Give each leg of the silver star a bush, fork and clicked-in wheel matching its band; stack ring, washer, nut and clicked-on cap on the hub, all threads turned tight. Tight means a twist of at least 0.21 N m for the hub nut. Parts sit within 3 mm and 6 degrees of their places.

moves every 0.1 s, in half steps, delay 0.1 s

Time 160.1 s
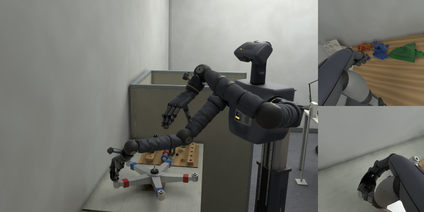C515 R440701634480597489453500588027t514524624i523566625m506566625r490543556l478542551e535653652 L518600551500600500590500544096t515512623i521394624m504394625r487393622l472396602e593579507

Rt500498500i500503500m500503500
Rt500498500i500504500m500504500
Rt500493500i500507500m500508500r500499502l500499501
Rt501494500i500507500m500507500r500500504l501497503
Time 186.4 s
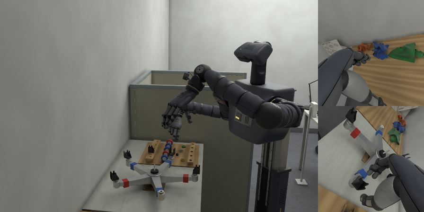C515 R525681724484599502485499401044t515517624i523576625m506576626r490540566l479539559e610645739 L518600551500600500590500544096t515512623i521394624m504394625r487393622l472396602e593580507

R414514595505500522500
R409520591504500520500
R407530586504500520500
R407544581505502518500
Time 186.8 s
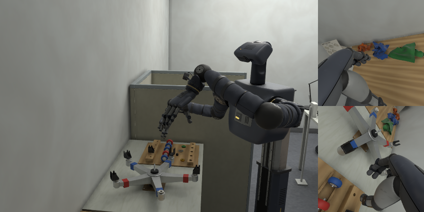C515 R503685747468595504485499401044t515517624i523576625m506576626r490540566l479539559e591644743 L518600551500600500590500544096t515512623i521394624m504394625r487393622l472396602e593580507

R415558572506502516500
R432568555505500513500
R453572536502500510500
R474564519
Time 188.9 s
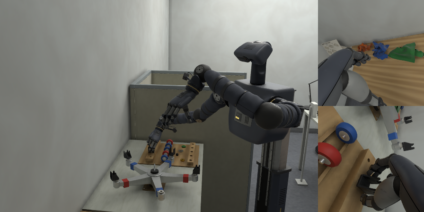C515 R487716760459591508482500402041t515518624i523575625m506575626r490540566l479539559e566647736 L518600551500600500590500544096t515512623i521394624m504394625r487393622l472396602e593580507

Rt500505500i500495500m500494500
Rt500504500i500495500m500495500
Rt500504500i500495500m500495500
Rt500504500i500495500m500495500
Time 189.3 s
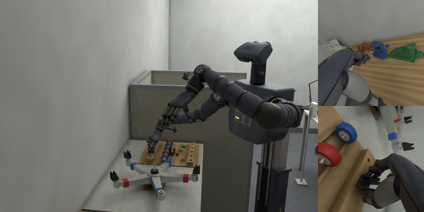C515 R487716760459591508482500402030t515523624i524569626m506568625r490540566l479539559e566647736 L518600551500600500590500544096t515512623i521394624m504394625r487393622l472396602e593580507

Rt500501500i500499500m500499500
Rt501513497i499493498m500494498r500501499l500500499
Rt502526492i498487496m500488495r500500497l501500497
Rt503534486i497483494m500484492
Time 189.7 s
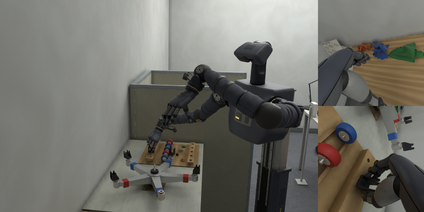C515 R487716760459591508482500402027t515525624i524567626m506567626r490540565l478539559e566647736 L518600551500600500590500544096t515512623i521394624m504394625r487393622l472396602e593580507

Rt503533487r500500497l501501497
Rt503534487i498481494m499482493r500500497l501501497
Rr500500497
Rr500500497l500500498
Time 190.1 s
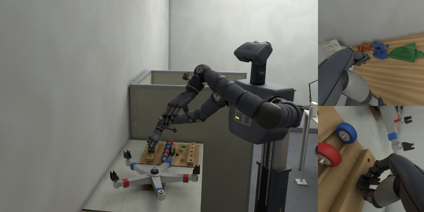C515 R487716760459591508482500402025t515526624i524566625m506566625r491540561l479540554e566647736 L518600551500600500590500544096t515512623i521394624m504394625r487393622l472396602e593580507

hold
R500494500r500501497l500500498
R500482500
R500468500
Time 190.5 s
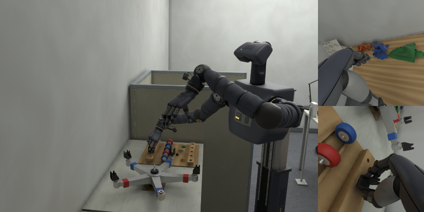C515 R487715760459591508482500402025t515526624i524566625m506566626r491541558l479540552e567647737 L518600551500600500590500544096t515512623i521394624m504394625r487393622l472396602e593580507

R500458500t504534486m499483492r499501499l500501499
R502446495e531488518
R506432487e541486521
R515422467r500501499l500501499e555494518
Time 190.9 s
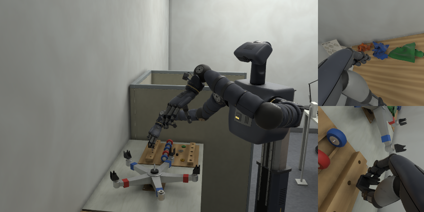C515 R487706759459591508482500402025t515526624i524566625m506566625r490542557l479541551e571646739 L518600551500600500590500544096t515512623i521394624m504394625r487393622l472396602e593580507

R524416441e569502511
R534420419e577508504
R539426403e573510498
R540438391e565512492
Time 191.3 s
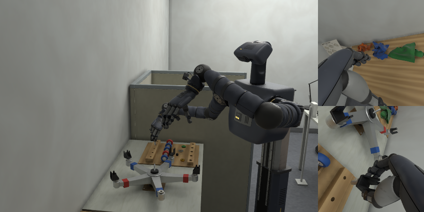C515 R493689746459591508482501402025t515526624i524566626m506566625r490542556l478542551e585646742 L518600551500600500590500544096t515512623i521394624m504394625r487393622l472396602e593579507

R540446386e558512489
R540454382497494501500e542510488
R538460381497484501500
R534464379498472499500
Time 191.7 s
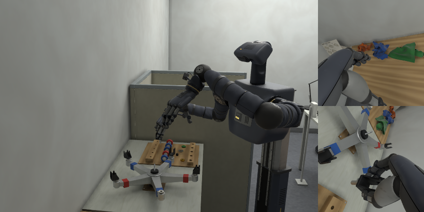C515 R502678722458591507484500401025t515526624i524566626m506566625r490542556l478542551e598648740 L518600551500600500590500544096t515512623i521394624m504394625r487393622l472396602e593579507

R530470378498458499500
R526474378498448499500
R521478380498444499500
R514480379499442502500
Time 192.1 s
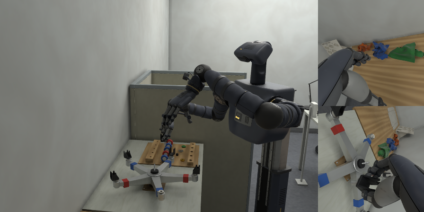C515 R509671693459591492520500402025t515526624i524566626m506566625r490542556l478542551e592646741 L518600551500600500590500544096t515512623i521394624m504394625r487393622l472396602e593579507

R511484378499438502500
R506488378498436499500
R500492382498436499500
R496494391497440501500
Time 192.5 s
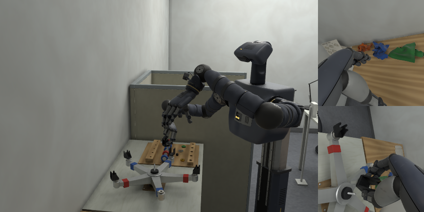C515 R511669670465591477556500417025t515526624i524566626m506566625r490542556l478542551e577643743 L518600551500600500590500544096t515512623i521394624m504394625r487393622l472396602e593579507

R492498405497446501500
R490500410500452500500e401524432
R486502404500450500500e404548400
R483506392497444501500
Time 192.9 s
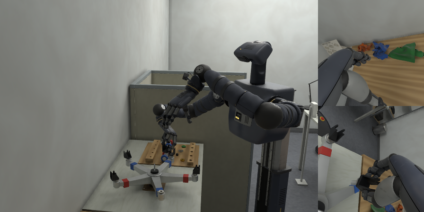C515 R510669646478591464585500448025t515526624i524566626m506566625r490542556l478542551e548644728 L518600551500600500590500544096t515512623i521394624m504394625r487393622l472396602e593580507

R480514384497440501500
R478522378500442500500e411512362
R477532380500444500500e418486369
R477542385499448502500e430474372
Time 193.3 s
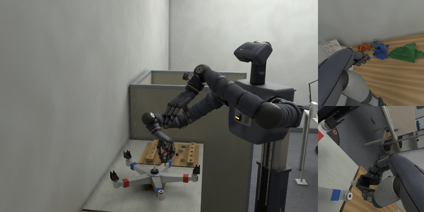C515 R506674620496591458599499489025t515526624i524566626m506566625r490542556l478542551e529647700 L518600551500600500590500544096t515512623i521394624m504394625r487393622l472396602e593579507

R479554401499456502500e449474383
R484564423499464502500e471486397
R489562451499478502500
R495554478
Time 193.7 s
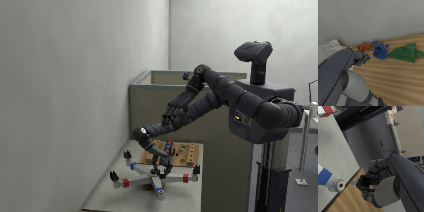C515 R503686603507591458599499516025t515526624i524566626m506566625r490542556l478542551e522644678 L518600551500600500590500544096t515512623i521394624m504394625r487393622l472396602e593579507

R498534495
R500516500
R500502500500500500500
hold
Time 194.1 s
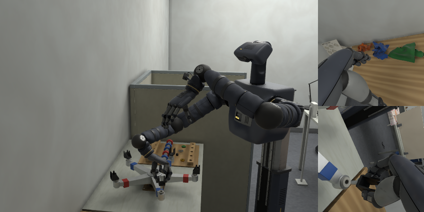C515 R503691602507591458599500516025t515526624i524566626m506566625r490542556l478542551e523645676 L518600551500600500590500544096t515512623i521394624m504394625r487393622l472396602e593579507

hold
R499504502500496500500
R499514506500492500500
R500520504500492500500
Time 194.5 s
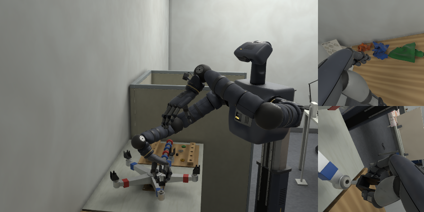C515 R503692603508591458598500518025t515526624i524566626m506566625r490542556l478542551e523645675 L518600551500600500590500544096t515512623i521394624m504394625r487393622l472396602e593579507

R499518502
R500516500
R500516500
R500518500
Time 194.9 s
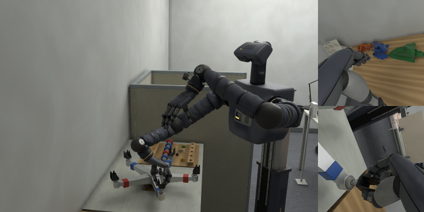C515 R503696603509591459598500521025t515526624i524566626m506566625r490542556l478542551e523645674 L518600551500600500590500544096t515512623i521394624m504394625r487393622l472396602e593579507

R500518500
R500516500
R502514501
R502512501
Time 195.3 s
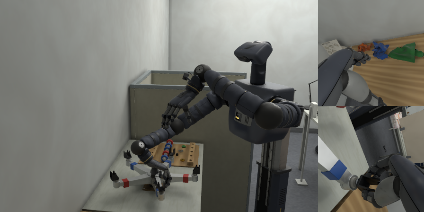C515 R503699603509591459598500521025t515526624i524566626m506566625r490542556l478542551e524646673 L518600551500600500590500544096t515512623i521394624m504394625r487393622l472396602e593579507

R500510500
R500506500
hold
R500500500
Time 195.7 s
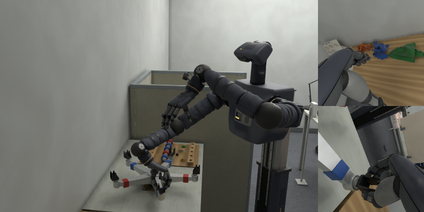C515 R503701603509591459598500521025t515526624i524566626m506566625r490542556l478542551e524646672 L518600551500600500590500544096t515512623i521394624m504394625r487393622l472396602e593579507

hold
Rt504532488i497482494r500501500
Rt502516496i498491498m500492497
Rt500499500i501500500m500500501r500499500
Rt500499500i501502500m500502500r500499500
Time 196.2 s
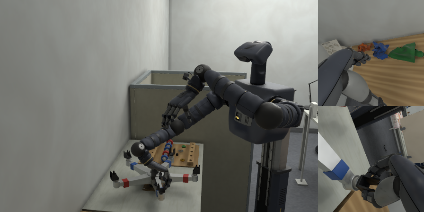C515 R503701603509591459598500521027t515525624i524567626m506567626r490543556l478542551e524646672 L518600551500600500590500544096t515512623i521394624m504394625r487393622l472396602e593579507

Rt500498500i500503500m500503500
Rt500497499i500504499m500504499
Rt500492500i500507500m500508500r500499502l500499502
Rt500494500i500506500r500499504l500498505
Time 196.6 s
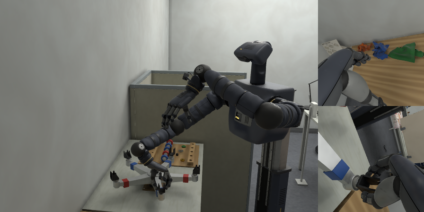C515 R503701603509591459598500521036t515521624i525572625m506572625r490542557l478541551e524646672 L518600551500600500590500544096t515512623i521394624m504394625r487393622l472396602e593579507

Rm500504500l500499504
Ri499501500r500499506
Rl500500502
R500492500t500501500r500500504
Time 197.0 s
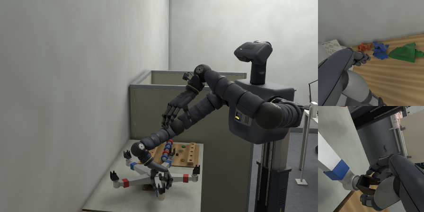C515 R503701603509591459598500521044t515517624i524576626m506576626r490540562l478540555e524646672 L518600551500600500590500544096t515512623i521394624m504394625r487393622l472396602e593579507

R500482500r500500502
R500470500r500500502l501500502
R502462501t500499500i500501500m500501500
R502458505t500491500i500509500m500509500
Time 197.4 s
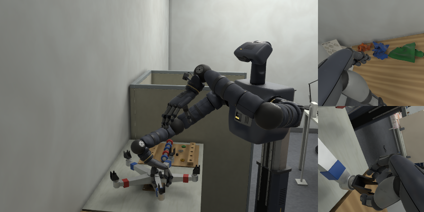C515 R503697603509591459598500521043t515518624i524576626m506576626r490540566l478540557e524646673 L518600551500600500590500544096t515512623i521394624m504394625r487393622l472396602e593579507

R501458513500504500500t500490500i500510500m500510500l500500501
R502466525502522501500
R506478540506550501500
R510486546509568500500l500499501e529516603
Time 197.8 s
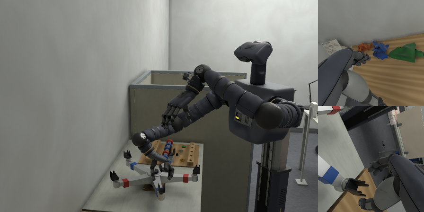C515 R503689607504591459600500509062t515509624i524585626m506586626r490540566l479540559e523645679 L518600551500600500590500544096t515512623i521394624m504394625r487393622l472396602e593579507

R508488545508572497500
R508490541508572497500
R506492536509574495500
R505494533507574494500
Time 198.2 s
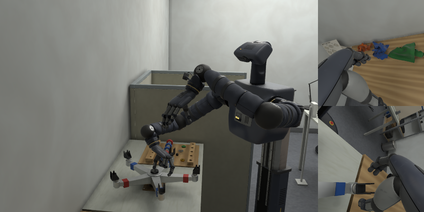C515 R504687616485594469591500458063t515508624i524586626m506586626r490540566l478539560e530648700 L518600551500600500590500544096t515512623i521394624m504394625r487393622l472396602e593580507

R505494533505574494500
R505494533506574492500
R505494533506574492500
R504494530504572491500
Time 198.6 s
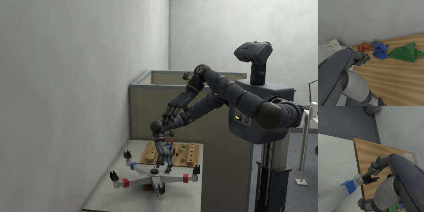C515 R504685625476596486550500413063t515508624i524586626m506586626r490540566l478539560e540647718 L518600551500600500590500544096t515512623i521394624m504394625r487393622l472396602e593580507

R502494529502572490500
R502494529502574490500
R501494531501574492500
R501494531500574491500
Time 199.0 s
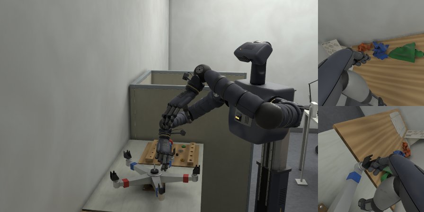C515 R505684632479598500498500400063t515508624i524586626m506586626r490540566l478539560e547645727 L518600551500600500590500544096t515512623i521394624m504394625r487393622l472396602e593580507

R501496531498574490500e538518513
R501496531498574490500e540526505
R501494533497574492500e538530497
R502494536497574492500
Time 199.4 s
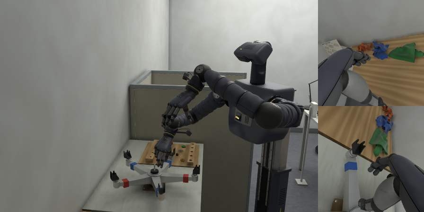C515 R505683638486599507453500412063t515508624i524586626m506586626r490540566l478539560e553648728 L518600551500600500590500544096t515512623i521394624m504394625r487393622l472396602e593579507

R502496536494574493500
R502496536494574493500
R501496538494574495500
R502496540494574495500
